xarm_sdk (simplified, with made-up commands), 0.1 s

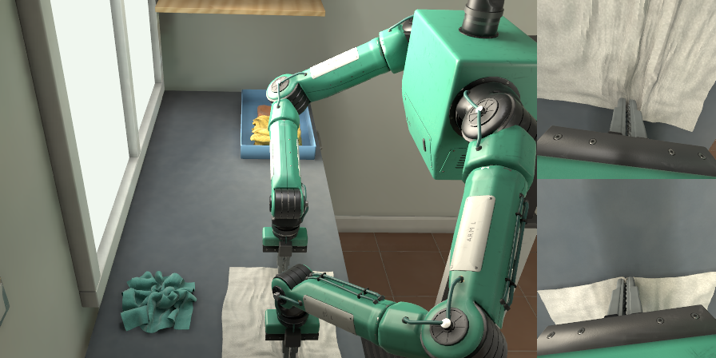R 436 49 793, 0 0 -100, -100 0 0, 2. L 436 325 793, -1 0 -100, -100 0 1, 4. Base. Camera 542 1113 1782, -5 -83 -55, -100 3 3
right.set_servo_cartesian([435.8, 49.3, 793.2, -179.9, 0.1, -90.2])
right.set_gripper_position(18)
left.set_servo_cartesian([436.2, 325.1, 793.2, 179.7, -0.1, -89.8])
left.set_gripper_position(32)
base.move(0.0, 0.0, 0.0)

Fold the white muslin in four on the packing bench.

right.set_servo_cartesian([435.2, 48.6, 789.4, -180.1, -0.1, -90.3])
right.set_gripper_position(36)
left.set_servo_cartesian([435.9, 326.4, 789.1, 179.5, 0.0, -89.8])
left.set_gripper_position(50)
